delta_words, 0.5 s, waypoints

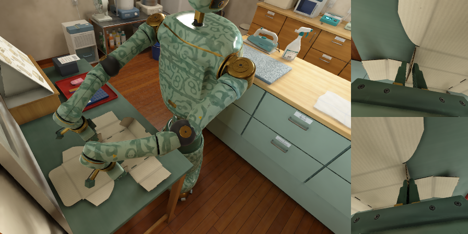R -278 738 550, 23 94 24, -69 -2 73, 2. L -130 739 395, 27 93 24, -68 1 73, 15. Base. Camera 785, 9 71 70, 99 -12 0

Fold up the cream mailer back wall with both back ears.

R right 17 up 8 away 18 tipnear 19 tipleft 19 close 2 L right 17 up 10 away 17 B500500500
